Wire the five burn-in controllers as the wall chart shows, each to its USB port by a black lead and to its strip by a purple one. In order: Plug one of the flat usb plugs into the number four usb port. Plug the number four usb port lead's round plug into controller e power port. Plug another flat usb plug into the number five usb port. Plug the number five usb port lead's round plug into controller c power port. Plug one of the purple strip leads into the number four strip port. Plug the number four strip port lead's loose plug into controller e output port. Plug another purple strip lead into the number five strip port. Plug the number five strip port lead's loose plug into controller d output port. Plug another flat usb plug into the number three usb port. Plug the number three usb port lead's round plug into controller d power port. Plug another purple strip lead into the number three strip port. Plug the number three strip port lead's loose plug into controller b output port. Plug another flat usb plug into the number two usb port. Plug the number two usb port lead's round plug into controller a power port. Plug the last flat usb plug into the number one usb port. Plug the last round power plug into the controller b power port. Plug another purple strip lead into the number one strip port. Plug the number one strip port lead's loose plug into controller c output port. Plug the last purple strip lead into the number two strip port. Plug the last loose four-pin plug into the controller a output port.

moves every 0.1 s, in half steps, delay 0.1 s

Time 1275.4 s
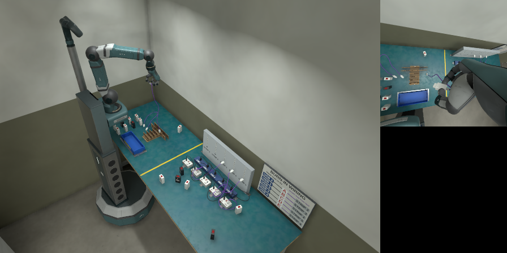C540 R431761669447585506584553492004t517533607i518559609m506545562e345695660

R494580497500502500500t501515492i503484489
R497592495t501517490i504481487
R501598494500502498500t502520488i504479485
R510598491501504496500t503522486i504477482
R526584490502506490500t504525484i505475480
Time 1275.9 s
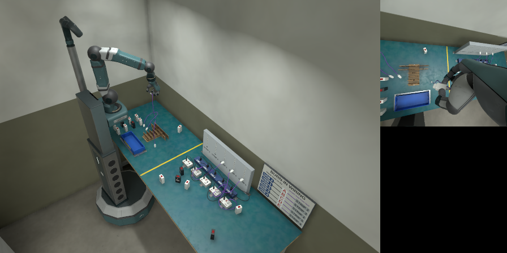C540 R431785668448585508584553490004t516533607i519559609m506545562e350695661

R546566489501508484500t504527481i506473477
R567548489502512478500
R585532488502514474500
R596522483503514470500
R601518480501514468500
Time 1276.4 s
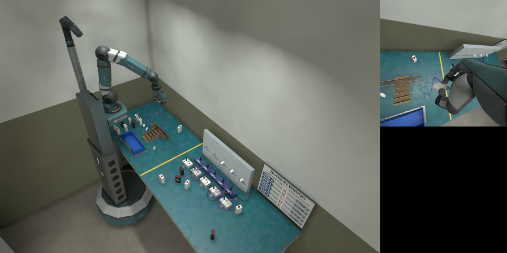C540 R449797665465593513591537482004t516533607i519559609m506545562e363695661

R601518478504516466500
R601518476504516466500
R600518474504514466500
R600518472504514466500
R599518468504514466500
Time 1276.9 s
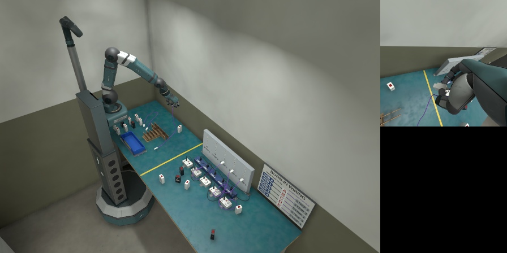C540 R476803660494598519595511470004t516533607i518559609m506545562e379698659

R599520466504514466500
R597520463504514466500
R596520461503514468500
R594522459503514468500
R592526456505514470500
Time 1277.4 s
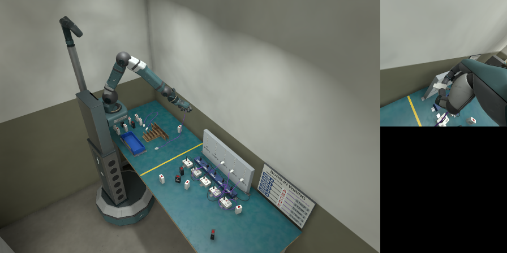C540 R500808652520596521591489460004t516533607i518559609m506545562e393703657

R584538455508516475500
R575550454511518480500
R561564451516520486500
R553576450520522491500
R545584449521524495500
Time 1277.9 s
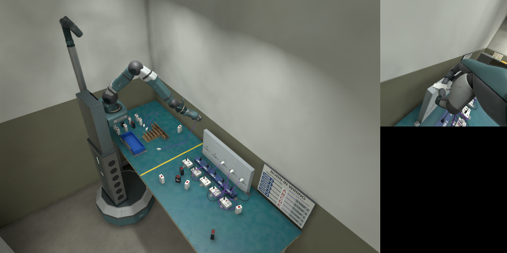C540 R521823639540588526579481442004t516533607i518559609m506545562e416720650

R537588449521522497500
R524590451517520497500
R512592451515520496500
R500596451513518496500
R489598456511516498500
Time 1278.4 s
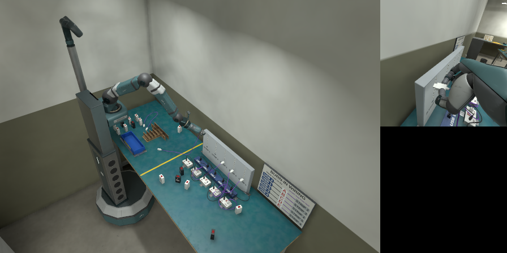C540 R527847628547583531567489427004t516533607i518559609m506545562e429738643

R485598457508514499500
R484596461508512499500t505527481
R491586468507510497500t505524484i506476480
R499572480505508497500t504522486i505477482
R513552496504504499500t504525483i506475480
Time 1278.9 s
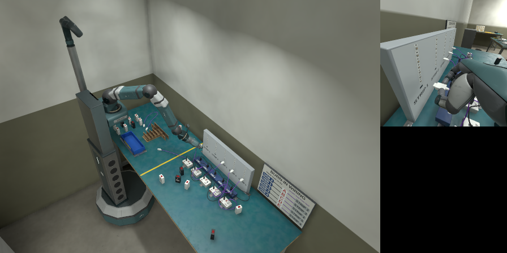C540 R524870620551580532559494420004t518533607i518559609m506545562e435756637

R523536508502500500500t502522486i505478483
R526522514500496500500t502518489i504481486m500501499
R526514516t501514492i503485490
R520508513500498498500t501513493
R513504510m500500501
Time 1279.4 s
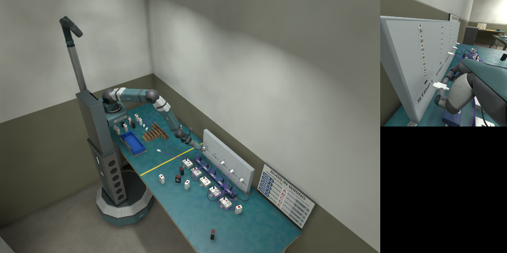C540 R531876623551579534561495421005t518533607i519559609m506546561e438765639

R505502505500498500500
hold
R500500500500500500500
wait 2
R504498501
R508500503
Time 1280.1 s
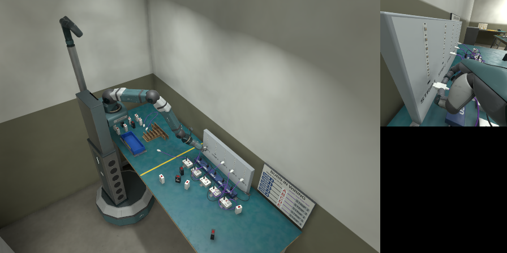C540 R531877624551579534561495421005t518533607i520558609m506546562e438765639

R512502504502500498500
R511502506
R511502506
R509500506502500500500
R505500505
